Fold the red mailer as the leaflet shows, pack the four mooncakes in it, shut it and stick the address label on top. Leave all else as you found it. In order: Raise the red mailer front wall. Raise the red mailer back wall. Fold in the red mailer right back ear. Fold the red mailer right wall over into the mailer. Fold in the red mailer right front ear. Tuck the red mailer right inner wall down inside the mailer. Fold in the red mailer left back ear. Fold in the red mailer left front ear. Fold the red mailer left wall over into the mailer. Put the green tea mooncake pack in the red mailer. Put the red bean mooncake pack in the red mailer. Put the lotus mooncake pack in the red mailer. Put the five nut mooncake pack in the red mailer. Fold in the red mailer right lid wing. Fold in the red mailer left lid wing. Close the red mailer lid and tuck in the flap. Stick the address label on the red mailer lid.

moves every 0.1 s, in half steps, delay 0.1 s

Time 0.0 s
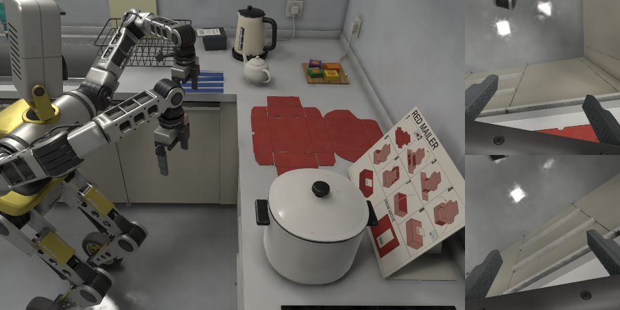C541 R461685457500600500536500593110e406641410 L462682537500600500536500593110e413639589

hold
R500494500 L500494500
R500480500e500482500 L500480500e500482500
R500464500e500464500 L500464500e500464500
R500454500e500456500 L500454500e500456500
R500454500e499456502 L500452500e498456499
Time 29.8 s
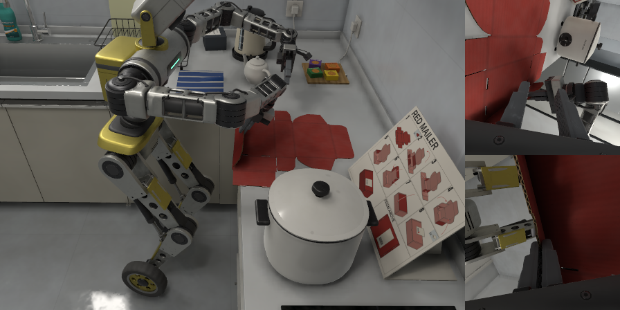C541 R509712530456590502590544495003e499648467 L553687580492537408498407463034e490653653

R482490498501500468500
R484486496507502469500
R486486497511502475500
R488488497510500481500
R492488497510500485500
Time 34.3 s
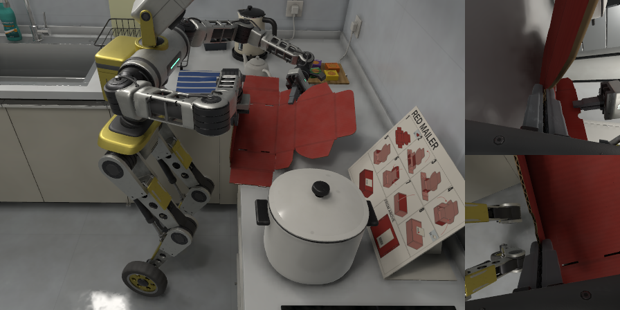C541 R503702529508596527599496487003e488636443 L556700557469537412446417485002e509663636

R510510521492508501500 L509512509487516468500
R512508521492508503500 L509512509487516468500
R512508521492508503500 L509514509487516468500
R510510521492508501500 L509516509487514468500
R510510519492508501500 L507516509485514468500
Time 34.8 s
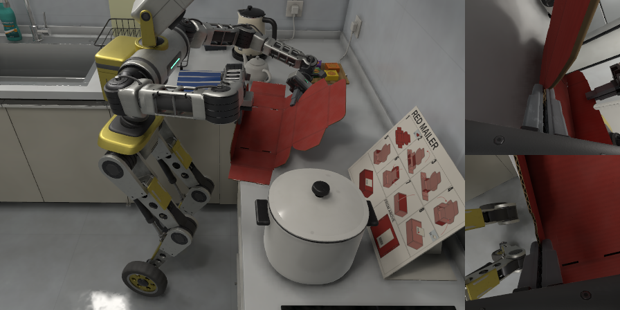C541 R507705535508598518598496480003e494635454 L559704559466533412424435504002e511667632

R512510521492508503500 L509516509485514468500
R512510521492508503500 L509516511485512468500
R510510519492508501500 L507516511485510468500
R510510519492508501500 L507518511485510468500
R512512519492508503500 L509520509483510470500
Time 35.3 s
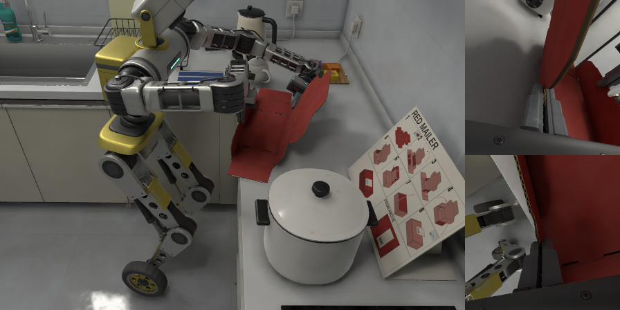C541 R510708540508599508596495473003e497636465 L560708562466529411411459521002e512671628

R512512519491508505500 L509520509483510470500
R510510519494508503500 L507518511485508470500
R508506515496506502500 L505514509489506475500
R507504513498504502500 L505510507492506479500
L506512503500502486500
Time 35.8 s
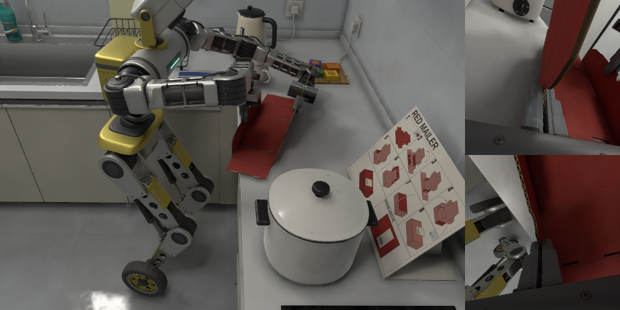C541 R513711545506600500594495467003e499637476 L562711564464523409407485533002e514675623

L504514500505500490500
hold
R502500500500500502500
hold
hold
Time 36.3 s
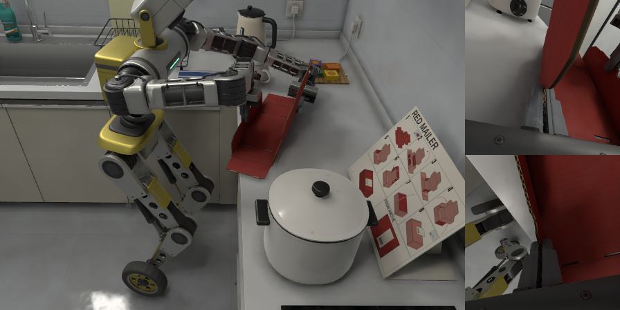C541 R513711546505600501594495466003e499638476 L562711564464524410407489534002e514675622

hold
hold
R504500500
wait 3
R502500500500500500540
R502500500500500500540
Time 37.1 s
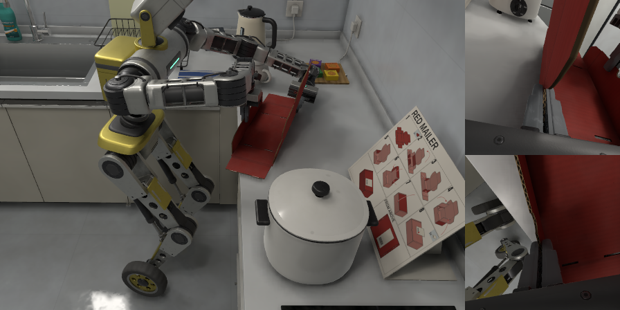C541 R513711546505600501594496466002e499638476 L562711564464524410407489534002e514675622

R502500500498500500540
R502500500498500500520
hold
hold
R502486500
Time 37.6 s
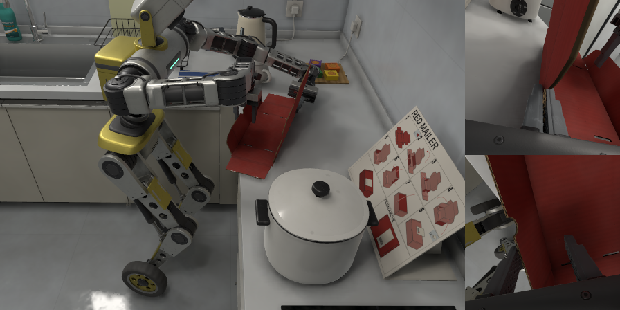C541 R513711546506600500594495466056e499637477 L562711564464524410407489534002e514675622

R502456498502500500500
R506448483510500499500
R517464452520500498500
R526486430531500495500
R526504422535502496500
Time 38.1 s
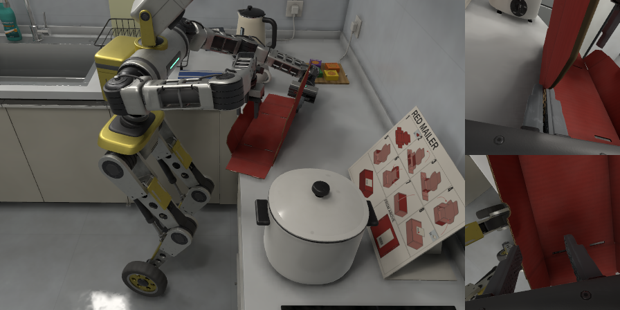C541 R516701539508599512594497466056e497634467 L562711564464524410407489534002e514675622

R527512420535502496500
R527514418535502494500
R527514418537502494500
R527512418537500496500
R529512419535500494500
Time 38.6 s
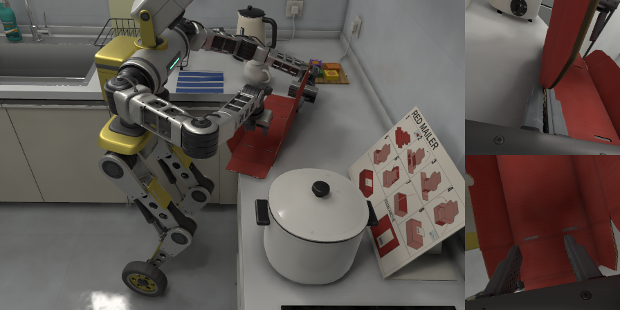C541 R522704517513589545593504464056e482645433 L562711564464524410407489534002e514675622

R529512419535502494500
R529512421535502494500
R530512425535502494500
R533518455529500495500
R536528504517500496500
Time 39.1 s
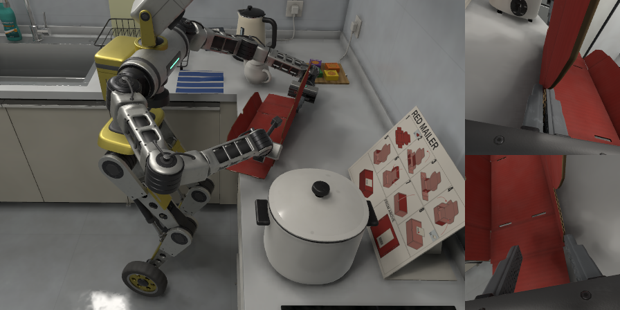C541 R530707495519568571593510465056e461659417 L562711564464524410407489534002e514675622

R536532542506500499500e537522528
R528530555e545514533
R511522547494500501500e536498524
R486510535486498500500
R469500525480498502500
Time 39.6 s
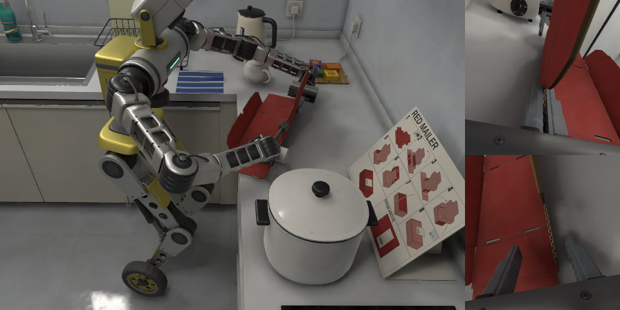C541 R536714505519567572593511466056e468664423 L562711564464524410407489534002e514675622

R464498520478498502500
R468498521478498502500
R472500521480498502500
R482500522480500502500
R489502523480500500500
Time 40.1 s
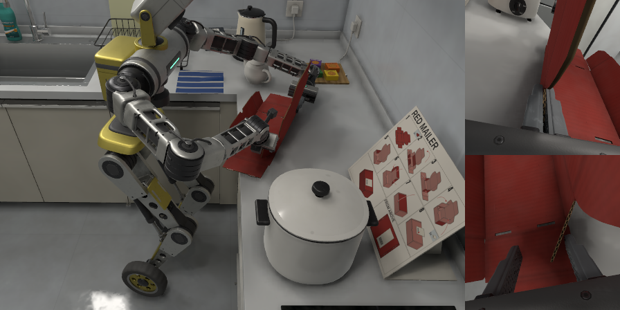C541 R527713511517580557594504465056e472655424 L562711564463525410407489535002e514675622

R493502523478498500500 L504514500504496498500
R495502526478498500500
R495502526480500500500
R495502524480500500500
R500502522478500500500
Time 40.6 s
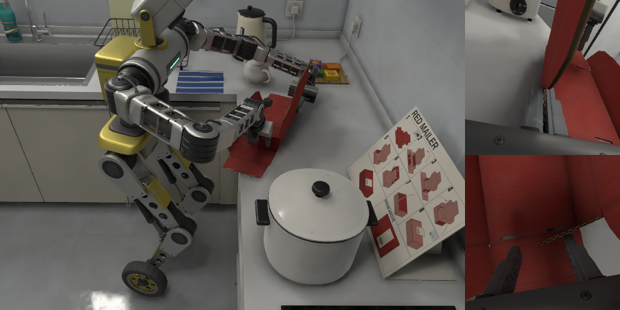C541 R525714517518590540594497465056e481648432 L562711564464525410407489535002e514675622

R506502523478502498500e533474546
R512502523480502498500e535474552 Le499494506
R514504524480502500500
R515504526480502500500
R515504526478500500500
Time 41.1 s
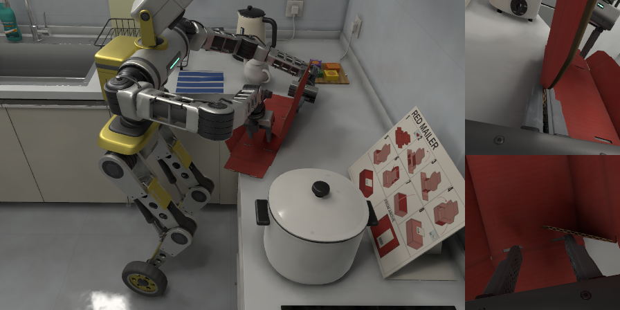C541 R527714524519596521593489465056e491642446 L562711564464525410407489534002e514674622

R518504522480500500500
R524504519482502500500
R535506516482504500500
R541506514482502500500
R533502510484502502500
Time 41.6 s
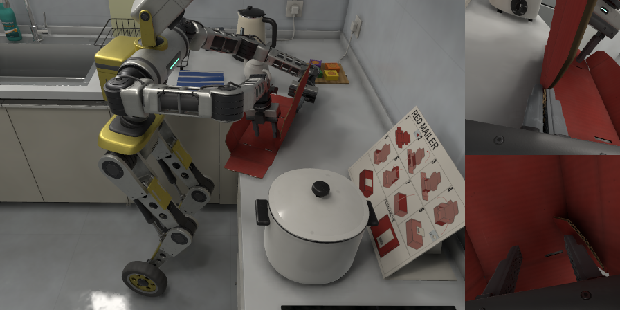C541 R533715529519598502592482466056e497640462 L562711564464525410407489534002e514674622

R518496504489502505500
R496488500495500510500
R475478493501500512500
R463466486504500515500
R468456480506500517500
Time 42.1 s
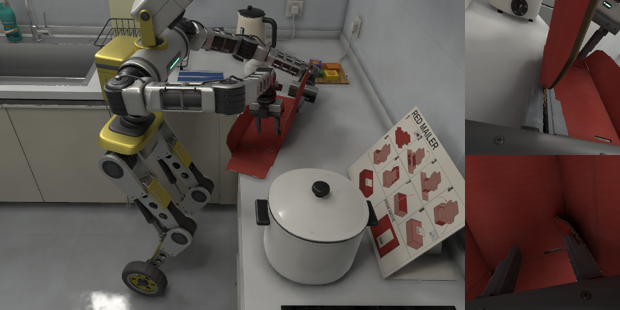C541 R532712529511599496593488466056e498639468 L562711564464524410407489534002e514674622

R476454477506500519500
R482454476506500517500
R488466483505500513500
hold
hold
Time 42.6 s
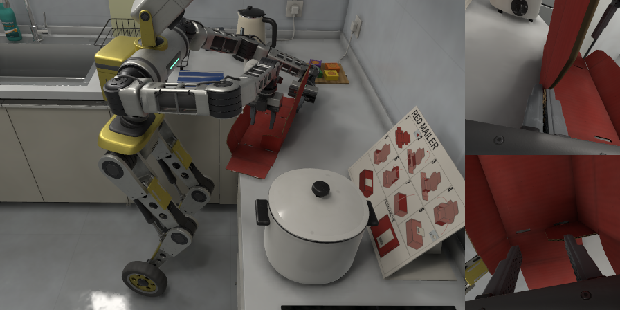C541 R527700523498600501594502466056e496635460 L562711564465524410407489534002e514674622

R502502500
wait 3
R502502500
hold
hold
R484504502500510500500
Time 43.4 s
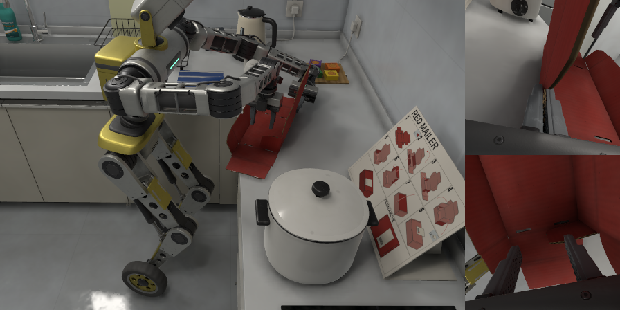C541 R527701523498600501594502466056e496635460 L562711564465524410407489534002e514674622

R463504504500522500500
R449504505500530498500
R443504508500534498500
R439504509502536498500
R439504507502538498500
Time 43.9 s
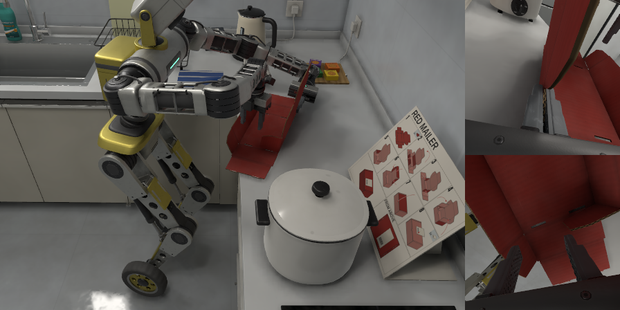C541 R516701525500600501585501447056e494633457 L562711564464525410407489534002e514674622

R437506507500538500500
R437506509500538500500e497480506
R437504509500536498500
R441508508500534498500
R455530505500528500500
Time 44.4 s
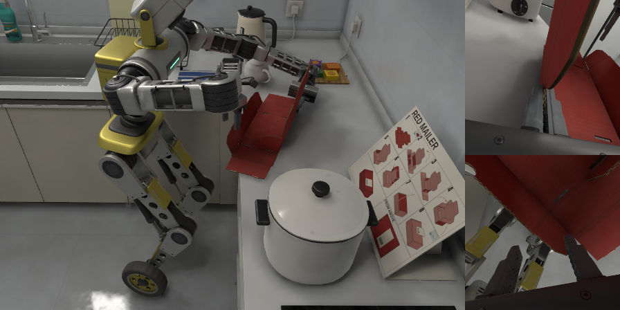C541 R498702527503600502561500421056e493628456 L562711564464525410407489534002e514674622

R475550503500518500500
R496558498
R515556494
R546546483
R573532480502500500500
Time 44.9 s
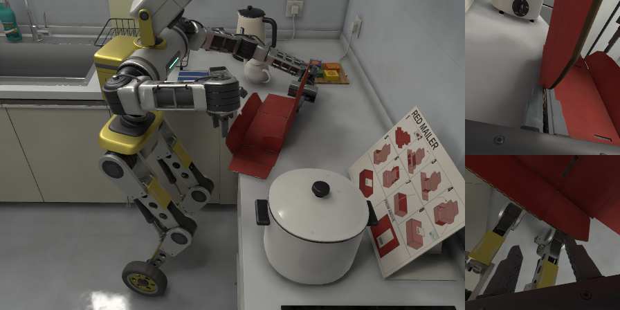C541 R491712527503600501549499413055e495632459 L563711565467525409406491532002e514674623

R586518485
R565506493
R556498500502494498500
R544500507502488500500
R529502511500482500500
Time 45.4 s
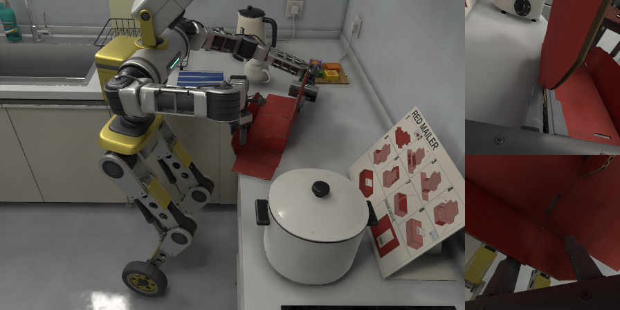C541 R508716524503600502550500414056e495636456 L563711565466525409406490532002e514674623

R515500512500480500500
R509500509500478500500
R507500509500478500500
R507500509500478500500
R507500507500480500500
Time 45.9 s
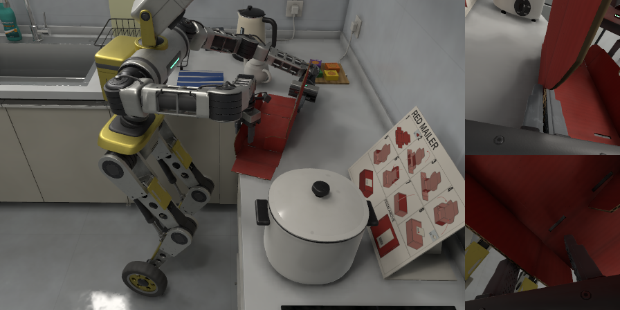C541 R512716527502600502566500425056e496638459 L563711565466525409406490532002e514674623

R509500507500480500500
R509500509500478500500
R507502509500478500500
R507502509500480500500
R504500515500480500500
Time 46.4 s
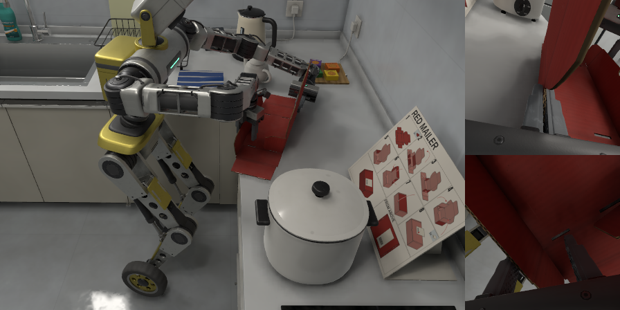C541 R514716529502600503580500440056e497639461 L563711565466525409406490532002e514674623

R502500522500480500500
R499500526500478500500
R497500528500478500500
R497502528502480500500
R497502524502484500500
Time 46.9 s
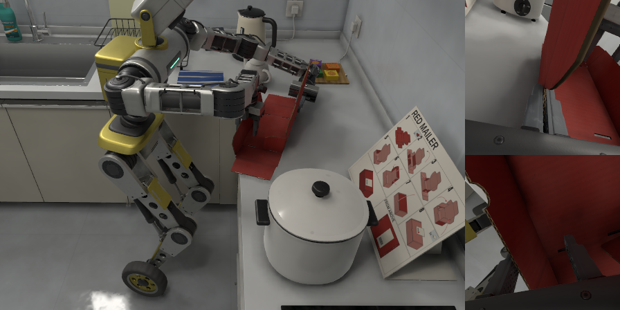C541 R514716535501600503591500458056e498640466 L563711565466525409406490532002e514674623

R498500514500492500500
hold
R502500500500500500500
hold
R500502498500500500460
R500502498500500500460
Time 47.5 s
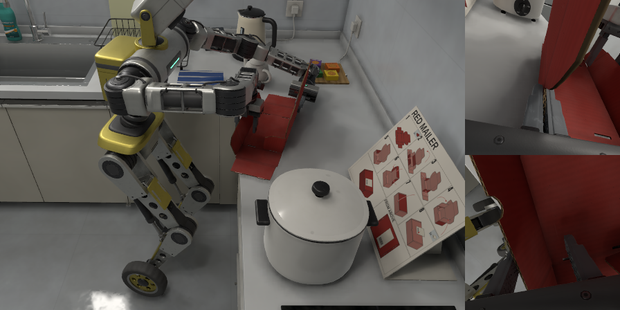C541 R514716538501600503594500465056e499641469 L563711565466525409406490532002e514674623

R502500500500500500460
R502500500500500500487
hold
hold
hold
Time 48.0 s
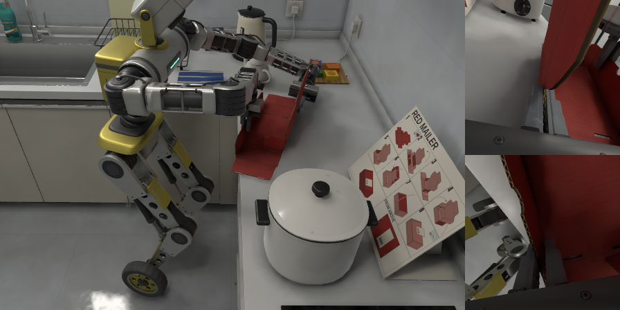C541 R514716538501600503594500465009e499641469 L563711565466525409406490532002e514674623

hold
R502502500500500500540
R502502500500500500540e500490504
R500500500500500500540e500492502
R500500500500500500540
R500500498500500500535
hold
